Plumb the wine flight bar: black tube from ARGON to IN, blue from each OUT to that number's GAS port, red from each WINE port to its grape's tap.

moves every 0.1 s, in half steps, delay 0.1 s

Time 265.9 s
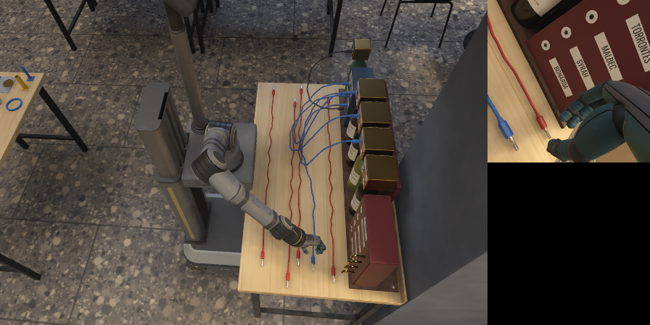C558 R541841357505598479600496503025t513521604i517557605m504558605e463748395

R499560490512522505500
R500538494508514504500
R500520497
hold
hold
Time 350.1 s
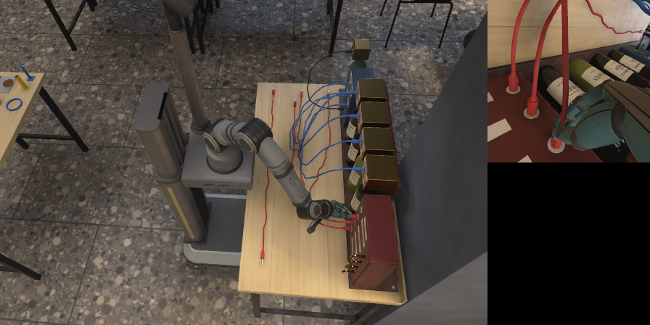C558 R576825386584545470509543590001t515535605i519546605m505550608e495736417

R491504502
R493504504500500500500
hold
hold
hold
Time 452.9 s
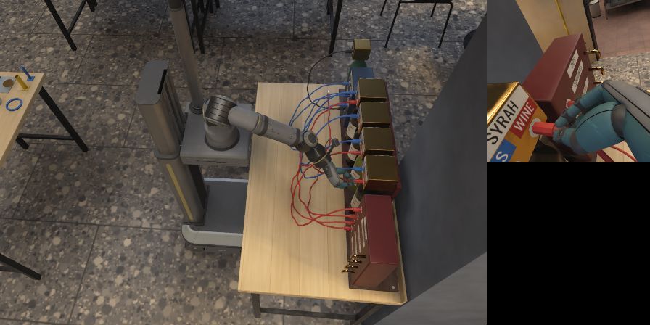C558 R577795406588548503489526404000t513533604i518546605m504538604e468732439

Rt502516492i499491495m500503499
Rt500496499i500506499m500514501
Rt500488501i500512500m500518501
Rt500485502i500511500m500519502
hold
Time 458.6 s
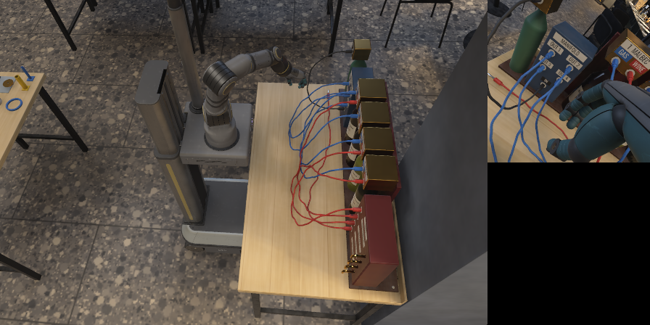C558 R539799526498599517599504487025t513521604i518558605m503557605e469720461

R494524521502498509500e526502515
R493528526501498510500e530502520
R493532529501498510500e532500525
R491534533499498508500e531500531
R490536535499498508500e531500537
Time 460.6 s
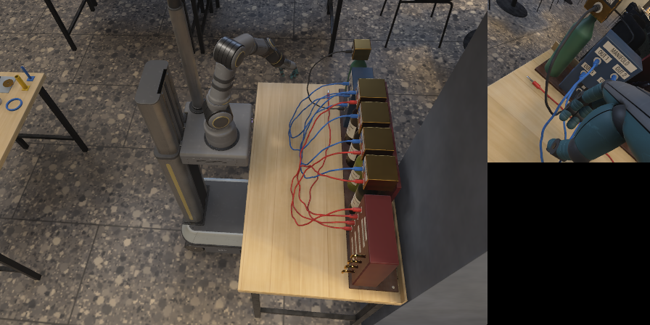C558 R533811554497599514600504492025t513521604i518558605m503557605e475720490

R498482523505498493500e485498510
R499484517503498495500e488498507
R499488511
R500492506503500497500
hold
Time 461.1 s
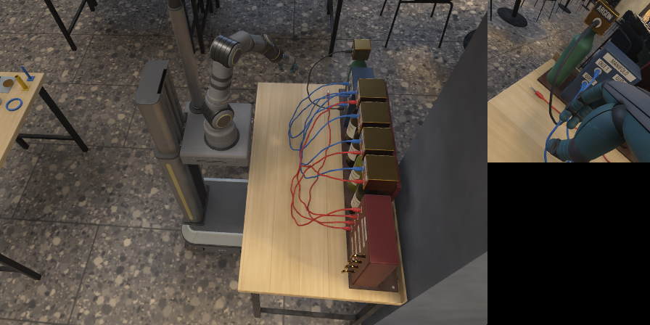C558 R533808558501599517600500493025t513521604i518558605m503557605e473719492

hold
hold
hold
R507504505
R513512515
R523526533
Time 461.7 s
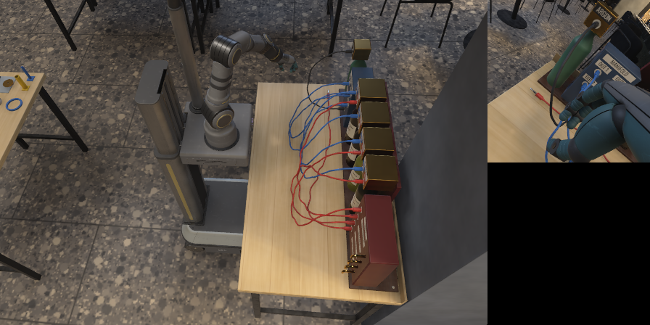C558 R533809559501598518600500493025t513521604i518558605m503557605e474720492

R534540550
R548554564500500500500
R562566573
R574576576
R580580574
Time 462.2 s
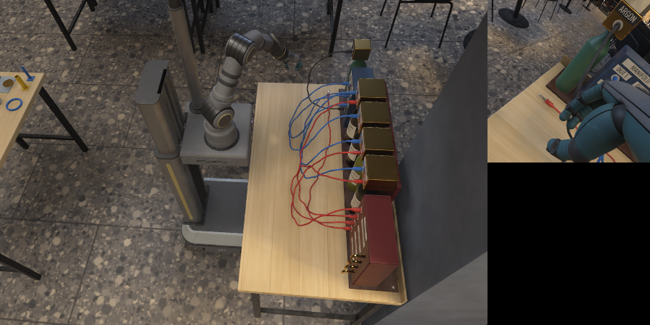C558 R543819571501599517600500493025t513521604i518558605m503557605e489729504

R588582564
R593582555
R600582544
R604582530503498497500
R605580513
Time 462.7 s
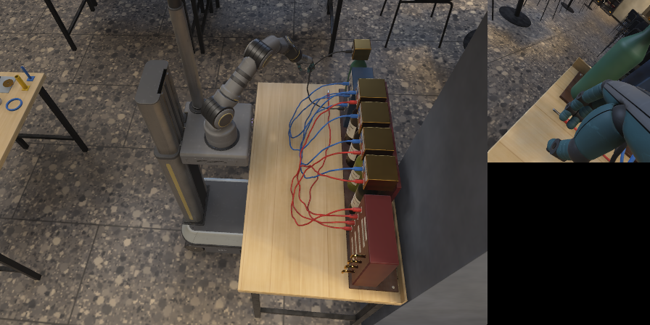C558 R561836583500599517600501493025t513521604i518558605m503557605e503748515

R603578492
R595568464
R585558439e532548486
R567542425
R551530421
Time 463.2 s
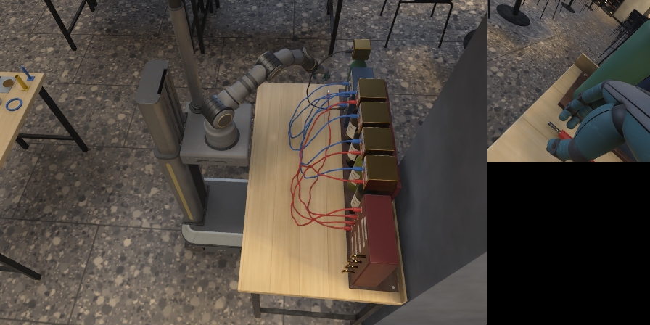C558 R581850575501598518600500494025t513521604i518558605m503557605e511762515

R531518432500502500500
R519510448
R510504468
R504500483
hold
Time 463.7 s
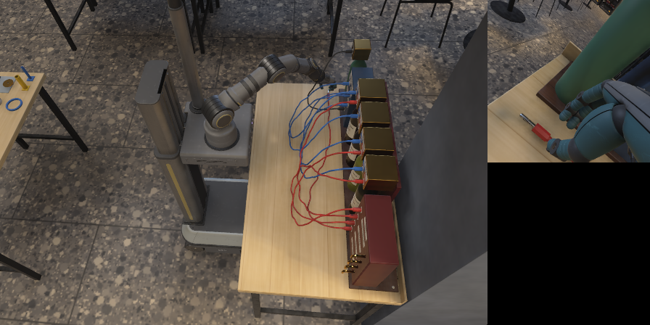C558 R584852567501598517600500493025t513521604i518558605m503557605e513761511

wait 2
R503508500
R508518501500500500500
R515536503
R522550505500502500500
R524564506
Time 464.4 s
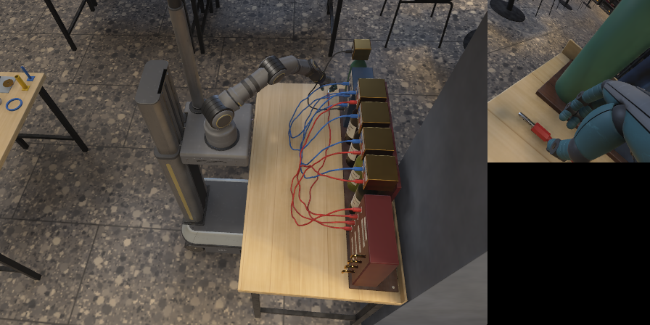C558 R585855567501599517600500493025t513521604i518558605m503557605e514766512

R522568508
R517560504
R510548502
R506532500
R503520500
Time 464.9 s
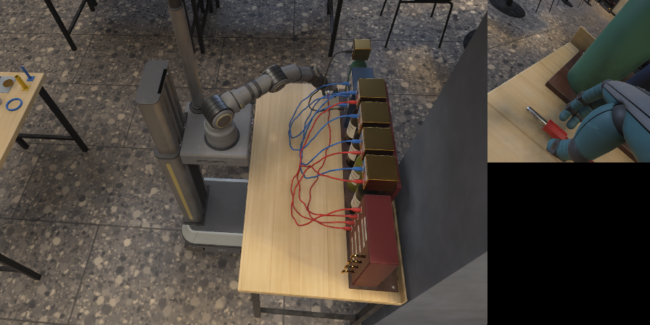C558 R589868569501599517600500492025t513521604i518558605m503557605e515779513

R500510500
hold
Rm500502501
Rt500502500i500498500m500499501
Rt500504500i500496500m500497501
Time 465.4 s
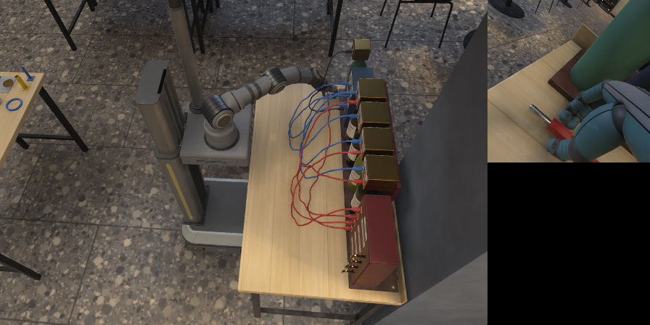C558 R589868569502599517600499492023t513522604i518557605m503556604e515780514

Ri500496500
Rt499504500i500496500m500497501
Rt499504500i500496500m500496501
Ri500496500
Rt500504500i500496500m500496500
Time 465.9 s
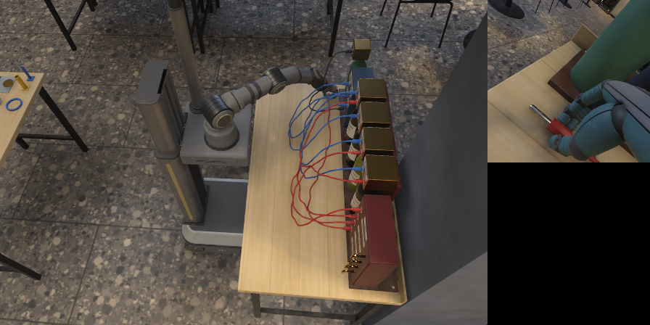C558 R589868569502599517600499492014t512526604i518552605m504553605e515780514

Rt500499500i500501500m500496500
Ri500501500m500496501
Rt501505499i500496499m500500501
Rt502515496i499490497m500499499
Rt502521492i499487495m500497498
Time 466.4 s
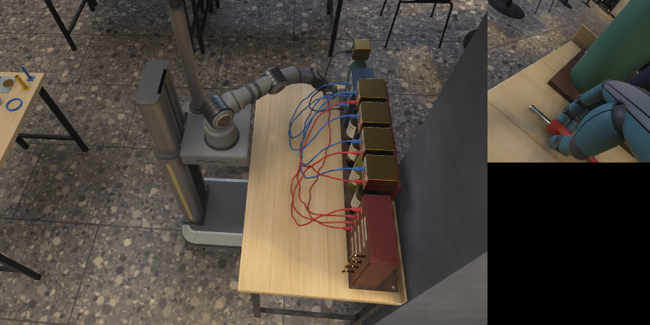C558 R589868569502599517600499492011t513528604i518550605m504551604e515780514

Rt502520492i499487495m500495498
hold
Rt502518493i499486495
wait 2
R497500497
R496492498
R484480500
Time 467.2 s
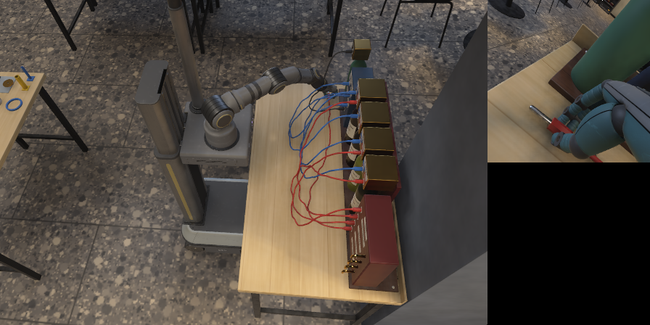C558 R589868569502599517600500492010t512529604i517551605m503551604e515780514

R471470506500500503500
R447464511501498504500t502515494i500488495
R425464519501498507500t502512496i500490496m500496498
R402470523501496510500e473424515
R387476527500496513500t502515495i499489496e466428518
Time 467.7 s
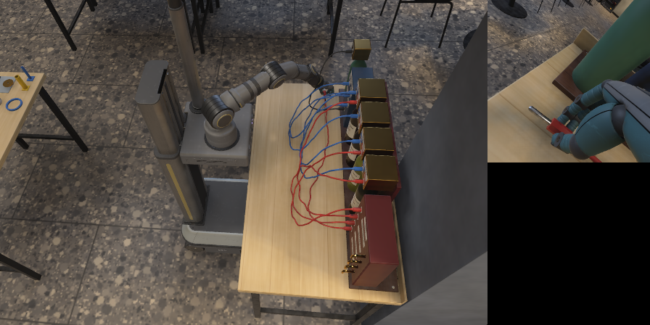C558 R580863571499598517600502493010t512528604i518550605m503551605e513768515

R377482525500494513500t502517494i499488496m501495498
R375484522500494513500t503519493i499487495
R372486519500494513500
R372486516500496513500m500494498
R371488512500496513500
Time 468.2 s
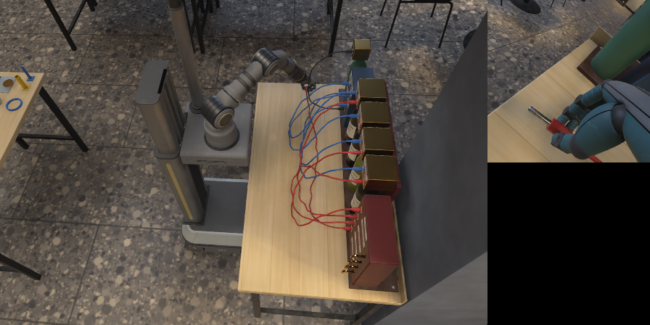C558 R556860576491598518599510497010t512528604i518550605m504551605e505755518

R371490509500496513500
R370492505500494513500
R371494502500494513500
R371494496498494513500
R371496493498494513500e458466509
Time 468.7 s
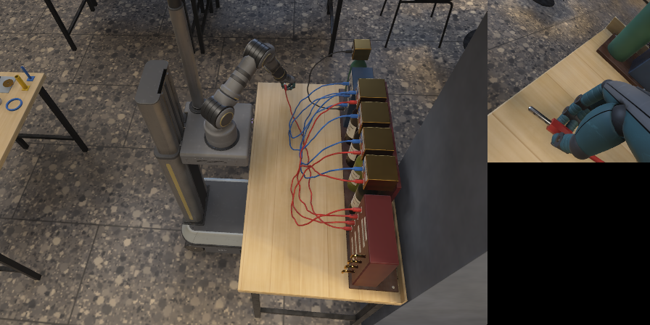C558 R530858578482597518598518500010t512528604i518550605m504551605e497747519

R373496486499496511500
R374498481500496513500
R376498471500496513500
R378500464499494511500
R382500456498494513500
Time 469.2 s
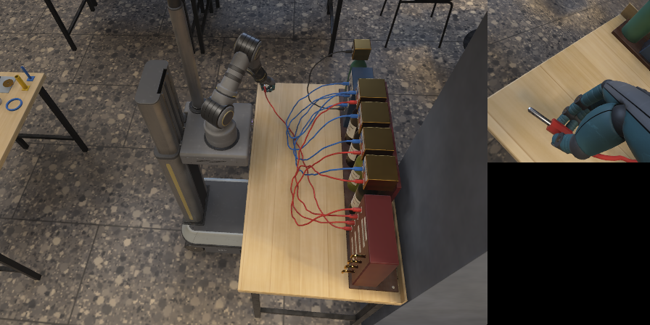C558 R504857574474595517597526503010t512528604i518550605m504551605e489740520

R385500450498496513500
R395498447498498513500
R411498447498502510500
R447496450496510508500
R487494453497520505500t504516494i499488495
